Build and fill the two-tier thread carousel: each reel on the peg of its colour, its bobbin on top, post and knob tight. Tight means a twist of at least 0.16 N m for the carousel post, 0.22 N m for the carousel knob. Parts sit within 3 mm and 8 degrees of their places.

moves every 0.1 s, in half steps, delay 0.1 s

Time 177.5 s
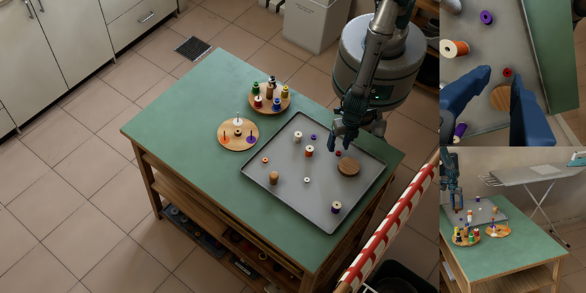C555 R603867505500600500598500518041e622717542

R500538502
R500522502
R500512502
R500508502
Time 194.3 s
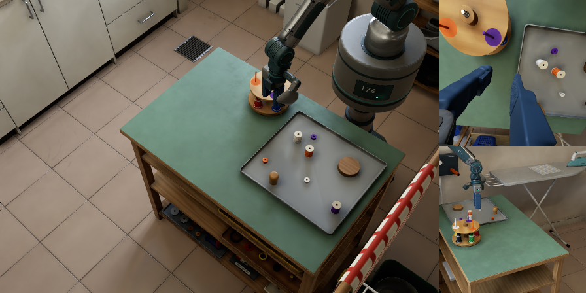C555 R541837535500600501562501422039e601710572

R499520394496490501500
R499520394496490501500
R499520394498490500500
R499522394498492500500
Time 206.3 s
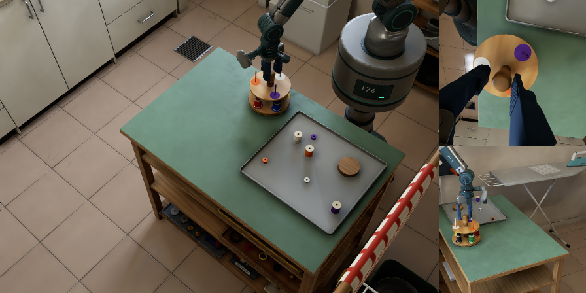C555 R537841573500600501431500428043e598706589

R520498496498386500500
R520496500498388498500
R521496504500388498500
R520498508500386500500
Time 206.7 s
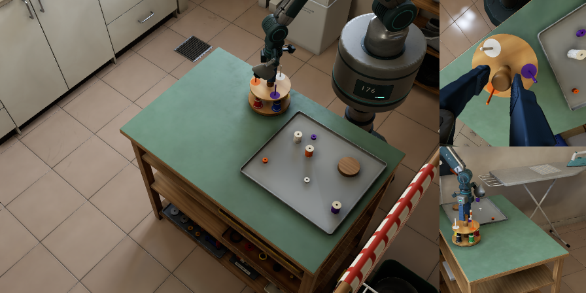C555 R540841571500600500508500400043e600705589

R519498513498386500500
R515496515498386498500
R512496518500388498500
R510498518500388500500
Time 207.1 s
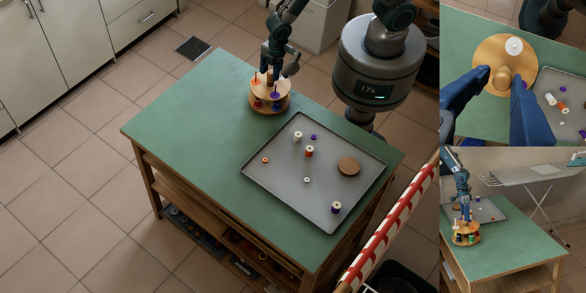C555 R544841573500600500580500441043e602704590

R506498519500386500500
R500498520500386500500
R496498519500386500500
R493498518500386500500
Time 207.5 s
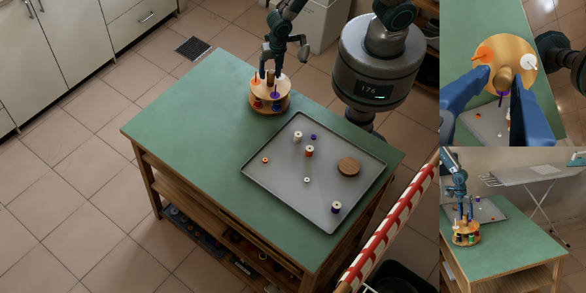C555 R544841577500600500598500521043e603703592

R493498514500386500500
R488498513500388500500
R486496509500388500500
R489496504500404500500
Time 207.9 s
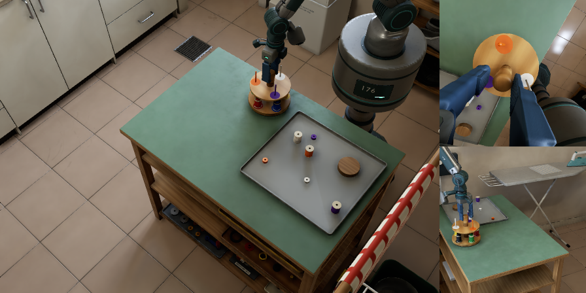C555 R542841580500600500549500587043e601704593

R494498499500436502500
R498498498500466502479
hold
R500498500500498500500
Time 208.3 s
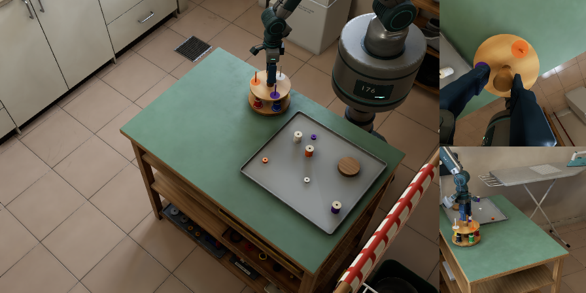C555 R540841580500600500500500600043e600705593

hold
hold
hold
R504498501498516500500
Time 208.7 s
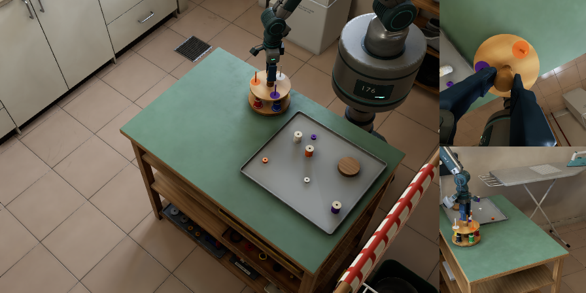C555 R540841580500600501498499600031e600705593

R508500500498544500500
R512500498500574500500
R513500495500600500500
R515500493500614500500
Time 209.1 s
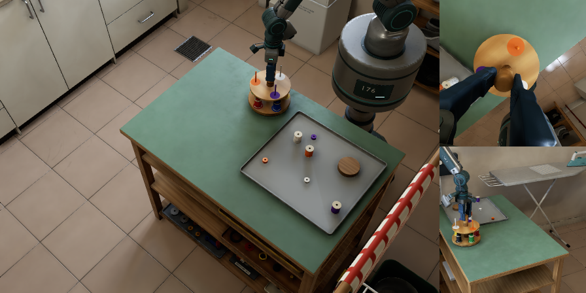C555 R541841580500600501528499596031e600704593

R512500489500618502500
R510500488500618502500
R507500486498618500500
R503500485498618500500
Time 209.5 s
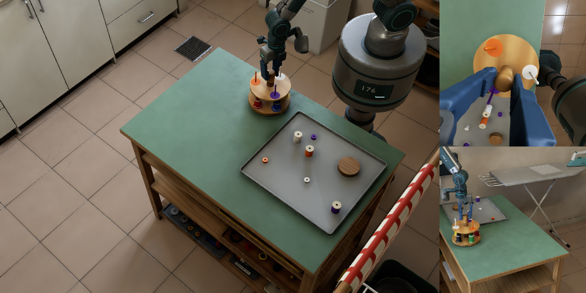C555 R543841578500600501591499542031e602704592

R501500484500618500500
R497500484500618502500
R493500487498618502500
R489500488498618502500
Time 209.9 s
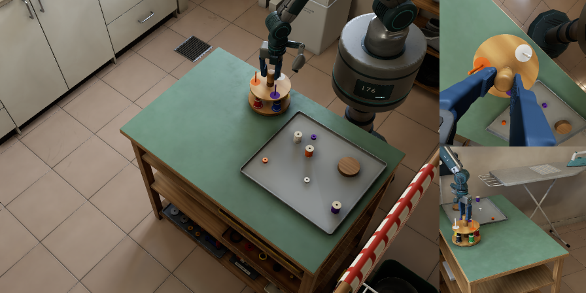C555 R544841574501600501591500458031e602704590

R488500490500618502500
R487500495500618502500
R485500497500618502500
R484500501502618502500
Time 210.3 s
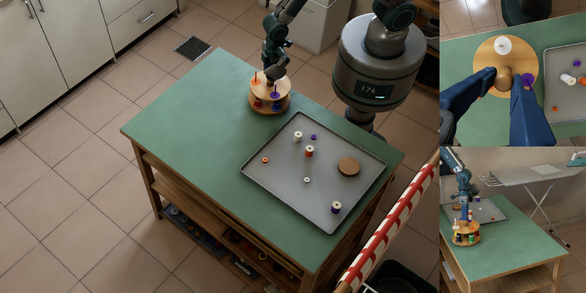C555 R541841572501600499526499403031e600705590

R485500505502618502500
R487500509502618502500
R488500511504618501500
R491500514504618501500
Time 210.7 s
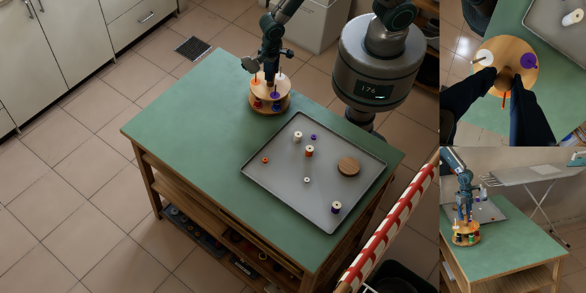C555 R538841573500600499443499418031e599706590

R495500515504618499500
R497500517502618500500
R502500518502618498500
R504500518502618498500
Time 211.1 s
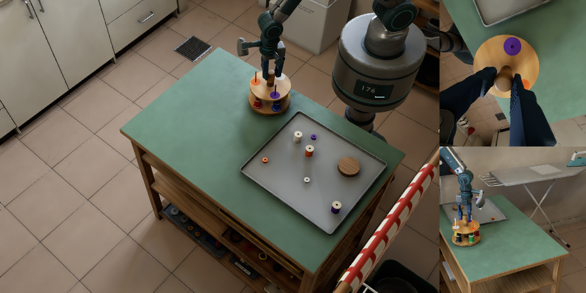C555 R536841576499600499400499491031e598706591

R507500517502618498500
R511500514502610498500
R510500510500596498500
R509500506500568498500
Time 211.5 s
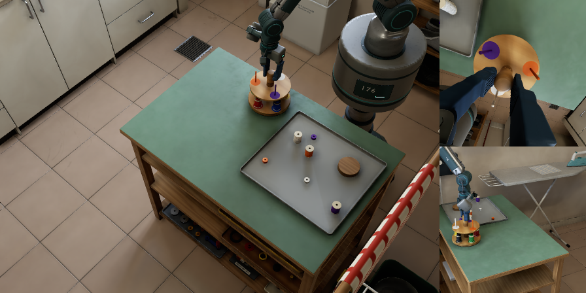C555 R537841579499600500428499569031e598706592

R507500503500534498500
hold
hold
R502500500500500498511
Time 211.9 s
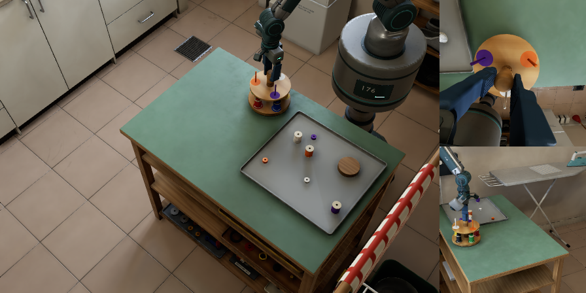C555 R538841580500600501453499588031e599705593

hold
R502500500498500500500
hold
hold
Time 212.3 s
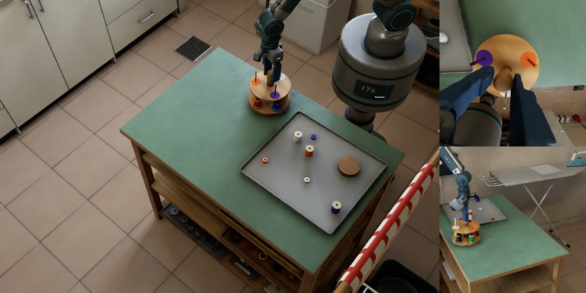C555 R538841580500600501453499588043e599706593

hold
R502498502500496500500
R500496502500480500500
R496496501500460500500
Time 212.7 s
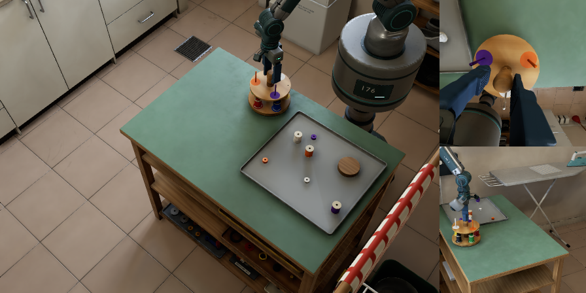C555 R538842580500600501450500587043e599706593

R491496496498428500500
R492496489498400500500
R495496487500388500500
R497498484500386500500
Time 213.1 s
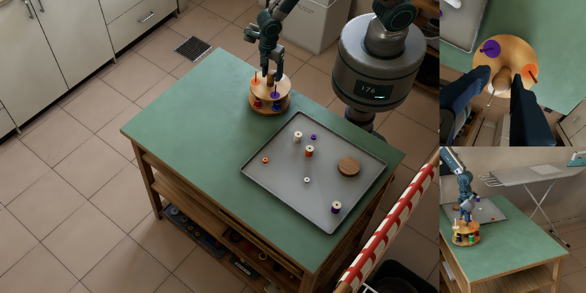C555 R536841578500600500410500544043e598706592

R501498484498386500500
R505498485498388500500
R509496484498388500500
R511498485498386500500
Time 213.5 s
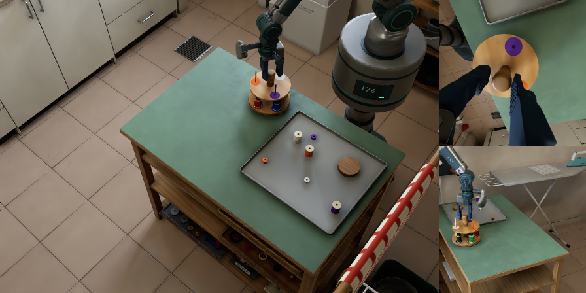C555 R535841574500600500407500463043e597707591

R514498489498386500500
R517498493498388500500
R519496494498388500500
R522496498500386500500
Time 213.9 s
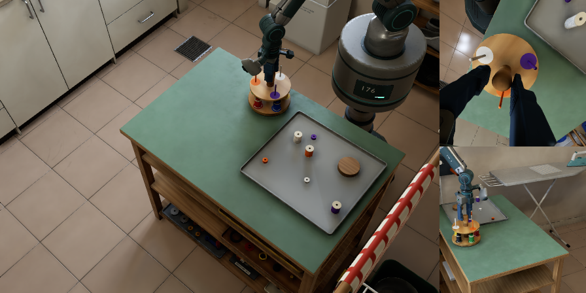C555 R538841572500600500467500406043e599706589

R521498502500386500500
R519498504498388500500
R518496511498388498500
R517496515500386498500
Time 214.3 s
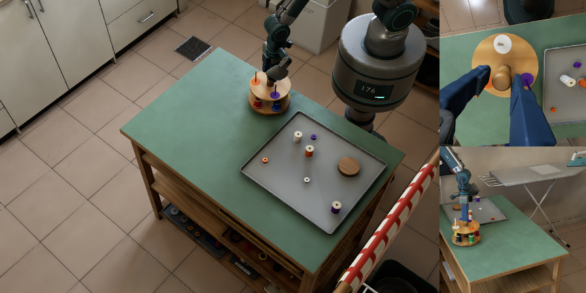C555 R542841572499600500548500413043e601705589

R513498516500386500500
R511498516500386500500
R508498519500386500500
R502496520500388500500
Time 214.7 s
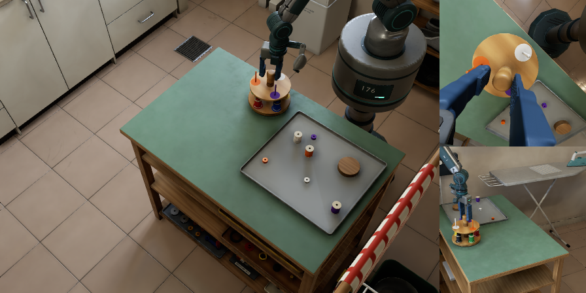C555 R544841575500600500598500479043e602704591

R500498520500388498500
R496498519500386498500
R493498516500386500500
R488496513500386500500
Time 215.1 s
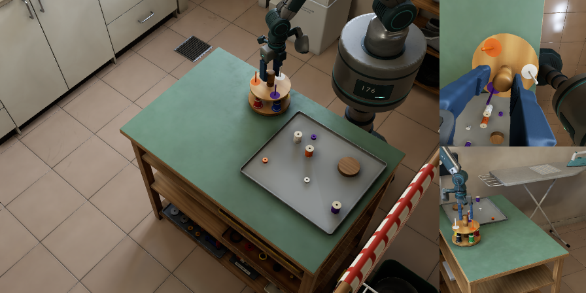C555 R543841579501600500581500559043e602704593

R486496511500386500500
R486498509500392500500
R490498502500420502500
R495498497500452502479
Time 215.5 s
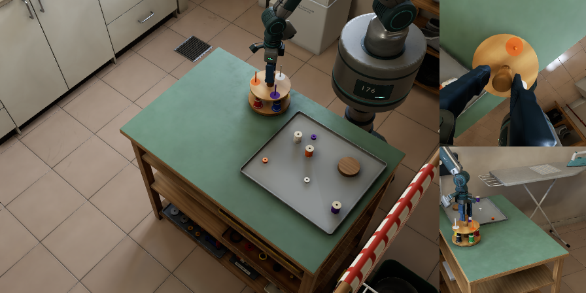C555 R540841581501600500513500599043e600705594

R500498498500478500500
R502498500
hold
R502498502498506502500
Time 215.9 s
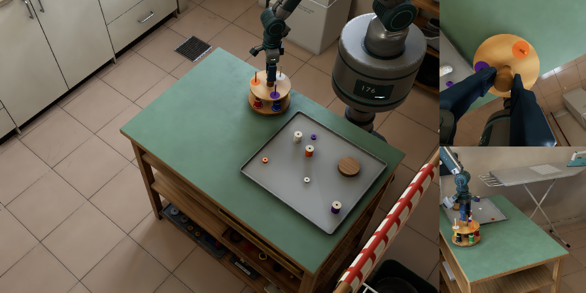C555 R540841580501600501498499600031e600705593

R506498501498530502500
R510500500498558500500
R514500497498588500500
R515500493500608500500
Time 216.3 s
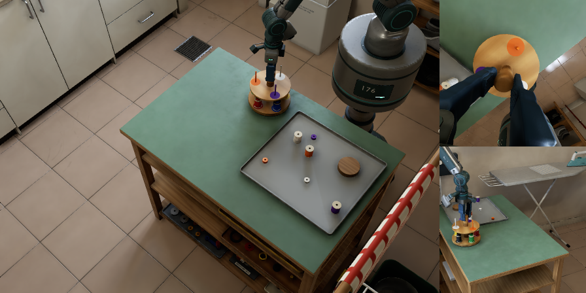C555 R541841580500600501528499596031e600705593

R514500491498616500500
R512500489498618500500
R509500486498618500500
R507500484500618500500
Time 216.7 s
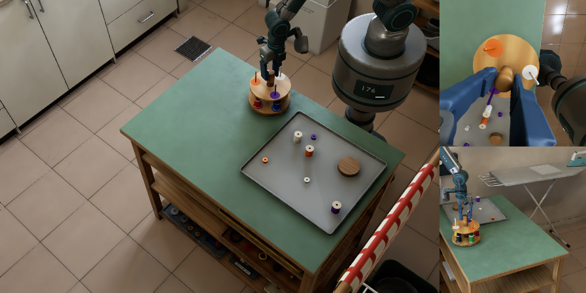C555 R543841578500600501591499542031e601704592

R503500483500618500500
R499500484498618502500
R495500485498616502500
R491500487500616502500
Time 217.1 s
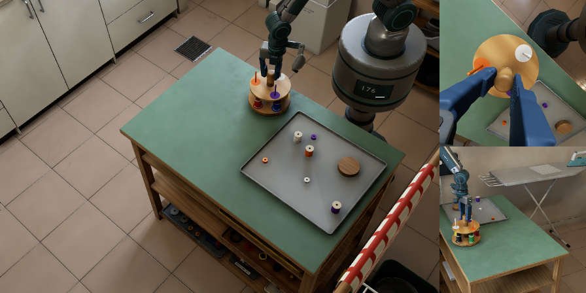C555 R544841575501600500590499457031e602704591

R490500490500618502500
R486500493500618502500
R485500495501618504500
R484500499503618504500
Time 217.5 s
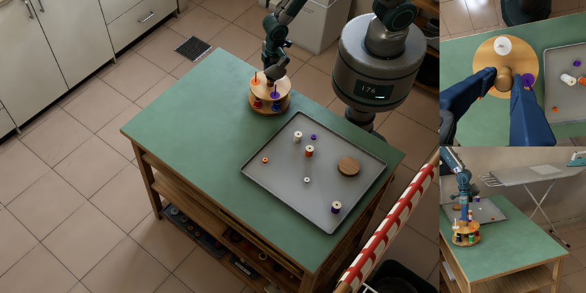C555 R541841572501600500526499403031e600705590

R484500503502618502500
R485500507502616502500
R487500509504616501500
R488500513504618501500
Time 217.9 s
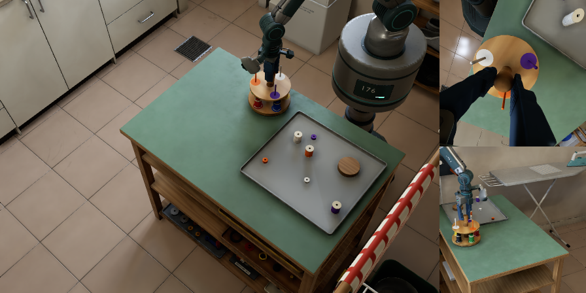C555 R538841573500600499443499418031e598706590

R491500516504618499500
R495500517502618500500
R500500518502618500500
R502500518502618498500
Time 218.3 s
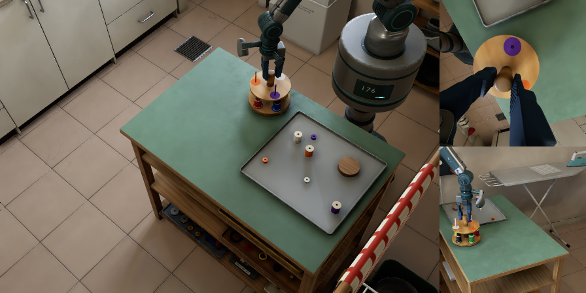C555 R536842576499600499400499492031e598707591

R506500517502618498500
R509500514502614498500
R511500512502602498500
R510500510500584498500
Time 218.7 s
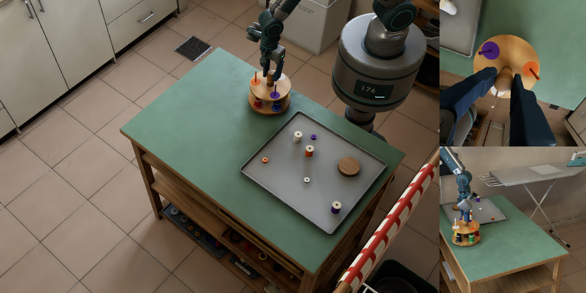C555 R537842579499600500428499569031e598706592

R507500505500550498500
R505500503500520498500
hold
hold
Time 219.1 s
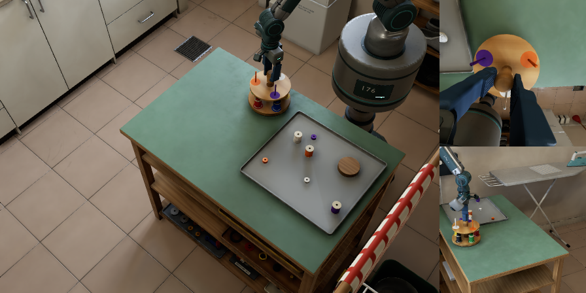C555 R538842580500600501453500588031e599706593

R502500502500500500512
hold
hold
hold
hold
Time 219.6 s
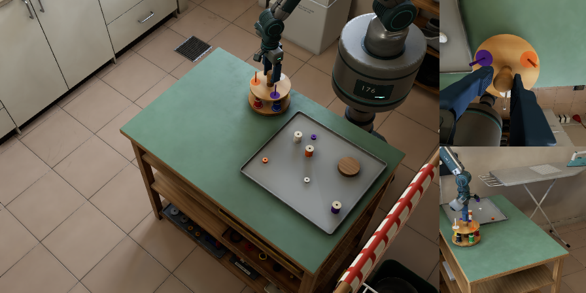C555 R538842580500600501453499588043e598706593

hold
R502496500498496500500
R498496500498480500500
R494496501500460500500
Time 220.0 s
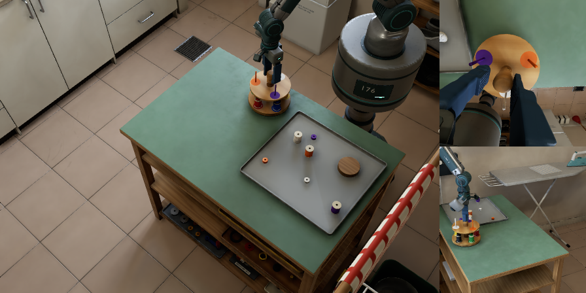C555 R538842580500600500450500587043e598706593

R493496495500428500500
R492498489500400500500
R495498487500388500500
R497498484498386500500
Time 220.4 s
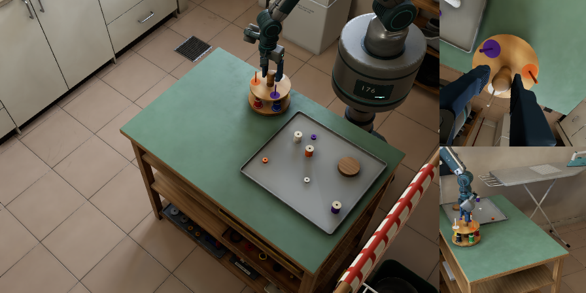C555 R535842578500600501410500544043e597707592

R501496484498386500500
R505496485498388500500
R509498484498388500500
R511498485498386500500
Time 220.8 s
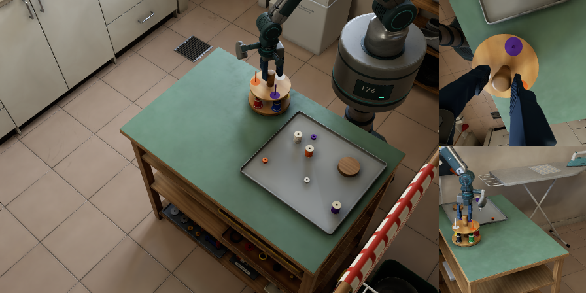C555 R535842574500600500407500463043e597707590

R514498489498386500500
R517496493498388500500
R519496494498388500500
R522498498500386500500
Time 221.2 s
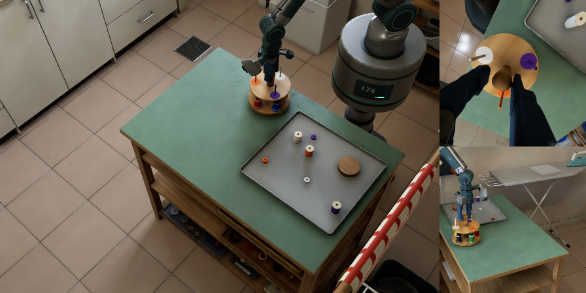C555 R538842572500600500467500406043e598706589

R523498502500386500500
R519496504498388500500
R518496511498388498500
R517498515500386498500
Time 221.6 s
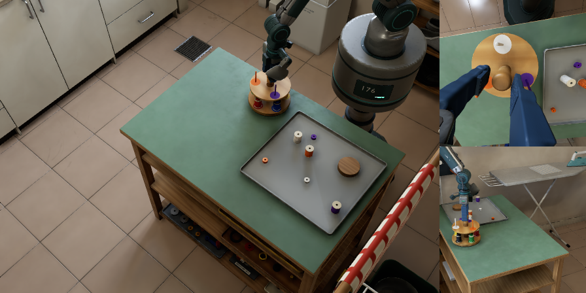C555 R542842572499600500548500413043e601705589

R513498516500386500500
R509498516500386500500
R506498519500386500500
R504496520500388498500
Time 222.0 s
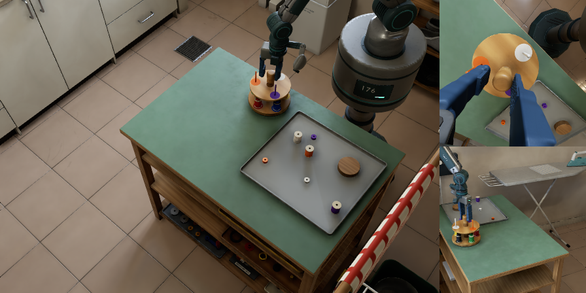C555 R544842575500600500598500479043e602704591

R500496520500388498500
R496498519500386500500
R493498516500386500500
R488498513500386500500
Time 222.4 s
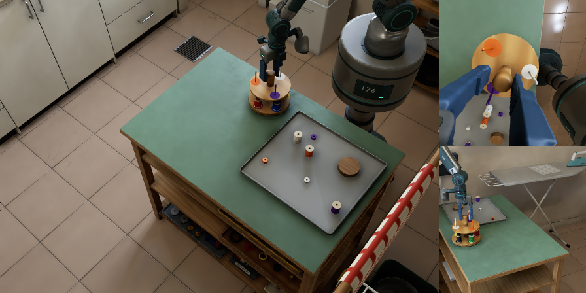C555 R544842579500600500581500559043e602704593

R486498511500386500500
R487498509500392500500
R490496502500420500500
R495498497498452502479
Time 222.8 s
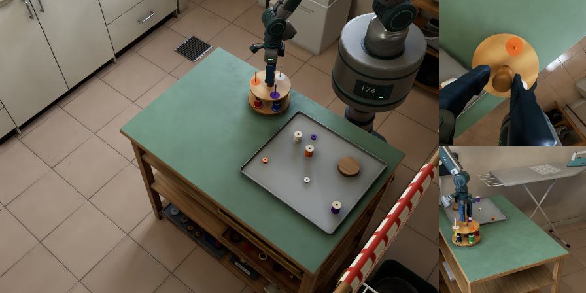C555 R540842581501600500513500599043e600705593

R500498498500478502500
hold
R502498500500500500500
hold
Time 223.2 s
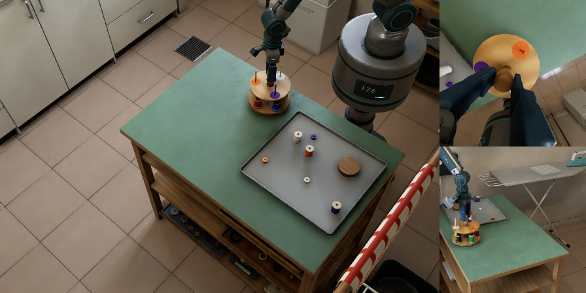C555 R540842580500600501498499600032e600705593

hold
R502498502498506500500
R506498501498530500500
R510500500498558500500
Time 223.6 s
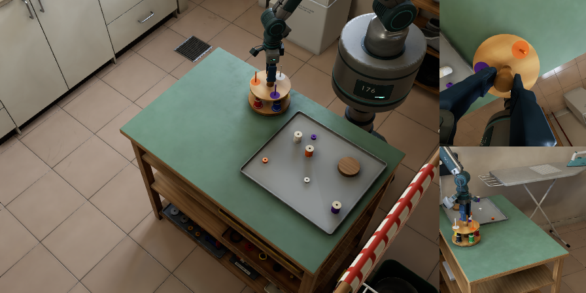C555 R540842580500600501502499600031e599705593

R514500497498588500500
R515500493500608500500
R514500491500616500500
R512500487498616500500
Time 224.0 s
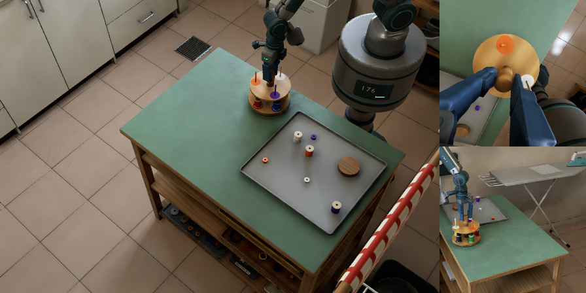C555 R542842579500600501565499576031e601704593

R509500486498616500500
R505500485498618500500
R503500483500618502500
R499500484500618502500
